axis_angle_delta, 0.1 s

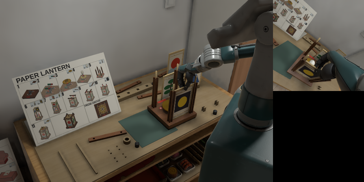R 370 -454 209, 2 0 -100, 92 -40 2, 0, tips 15 40 125, 24 55 125, 6 54 126, -10 43 56, -22 42 51. Base. Camera 28 486 881, 43 -69 -58, -85 -53 0

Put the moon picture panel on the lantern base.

position: 0.0 0.0 -0.1; thumb: 0.1 0.4 -0.1; index: -0.1 -0.2 -0.1; middle: 0.0 -0.2 -0.1; ring: 0.0 0.0 0.0; little: 0.1 0.0 0.1
base: 0.0 0.0 0.0
